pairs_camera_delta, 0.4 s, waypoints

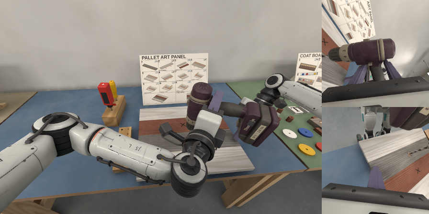R 333 132 567, -40 85 34, -85 -49 21, 0. L 178 -11 417, 50 -52 69, 4 -78 -62, 59. Base. Head 0 40. Camera 517, 0 -77 -64

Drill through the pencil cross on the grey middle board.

R: position x=+0 y=+3 z=+2 rotation rx=-0.1 ry=+0.1 rz=-0.1 | L: position x=-3 y=+4 z=+6 rotation rx=-1.0 ry=-0.2 rz=+0.1 grip=-10 | base forward=+0 left=+0 turn_left=+0.0 | head pan=-0.1 tilt=+0.0
